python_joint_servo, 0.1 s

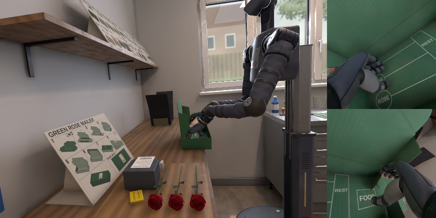R joints 0 15 -32 101 -41 -72 73, 495 -203 71, 29 -18 -94, 80 -50 34, 71, tips 15 4 125, 21 91 125, 4 89 125, -12 90 121, -28 92 108. L joints 27 19 -66 87 0 -64 68, 493 32 18, -1 -5 -100, -100 1 1, 29, tips 15 -24 124, 21 -69 125, 4 -69 125, -13 -70 122, -27 -72 109. Torso joints 902. Base. Camera 498 1214 393, 15 -98 -13, -99 -14 -8
right.servo_j([0.005, 0.254, -0.562, 1.759, -0.716, -1.251, 1.281])
right.gripper.move(0.071)
right.move_thumb(0.015, 0.004, 0.125)
right.move_index(0.021, 0.091, 0.125)
right.move_middle(0.004, 0.089, 0.125)
right.move_ring(-0.012, 0.090, 0.121)
right.move_little(-0.028, 0.092, 0.108)
left.servo_j([0.477, 0.323, -1.150, 1.521, 0.000, -1.125, 1.193])
left.gripper.move(0.029)
left.move_thumb(0.015, -0.024, 0.124)
left.move_index(0.021, -0.069, 0.125)
left.move_middle(0.004, -0.069, 0.125)
left.move_ring(-0.013, -0.070, 0.122)
left.move_little(-0.027, -0.072, 0.109)
torso.move(0.902)
base.move(0.000, 0.000, 0.000)

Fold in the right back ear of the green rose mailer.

right.servo_j([-0.071, 0.379, -0.559, 1.944, -0.648, -1.219, 1.214])
right.move_index(0.022, 0.091, 0.125)
left.servo_j([0.475, 0.316, -1.150, 1.483, 0.026, -1.102, 1.187])
left.gripper.move(0.037)
left.move_index(0.020, -0.068, 0.125)
left.move_middle(0.004, -0.083, 0.131)
left.move_little(-0.027, -0.072, 0.110)
torso.move(0.901)
